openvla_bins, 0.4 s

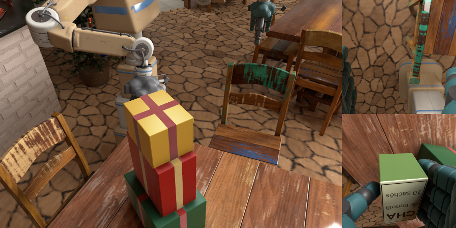R -99 32 1000, -2 94 34, 67 27 -69, 57, tips 0 -44 180, 43 39 184, 14 39 184, -14 39 184, -43 39 184. L 486 -445 1514, 5 78 62, -31 60 -74, 156, tips 0 97 180, 43 -93 183, 14 -93 183, -14 -93 183, -43 -93 183. Camera 1636, -5 -79 -62

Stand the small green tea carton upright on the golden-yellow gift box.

163 66 106 127 105 110 70 128 128 128 128 128 128 128 128 128 128 128 128 128 128 128 128 128 128 128 128 128 255 128 128 128 128 128 128 128 128 128 128 128 128 128 128 128
